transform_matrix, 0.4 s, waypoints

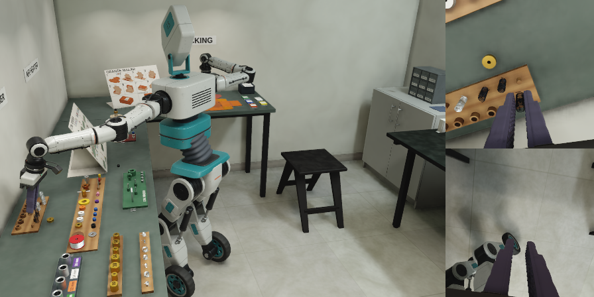R 242 -497 182, -6 6 -100, -70 -71 0, 19. L 126 862 97, 21 14 -97, -54 84 0, 14. Base. Camera -1164 1577 899, 48 -78 -39, -85 -53 1
right matrix: 0.707 -0.705 -0.058 0.242 -0.702 -0.710 0.059 -0.497 -0.083 -0.001 -0.997 0.182; gripper: 0.019
left matrix: -0.812 -0.544 0.212 0.126 -0.526 0.839 0.136 0.862 -0.252 -0.001 -0.968 0.097; gripper: 0.014
base: 0.000 0.000 0.000

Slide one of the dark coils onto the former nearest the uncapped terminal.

right matrix: 0.707 -0.705 -0.057 0.242 -0.702 -0.709 0.059 -0.497 -0.082 -0.002 -0.997 0.182
left matrix: -0.818 -0.536 0.209 0.138 -0.520 0.844 0.130 0.823 -0.246 -0.002 -0.969 0.169; gripper: 0.012
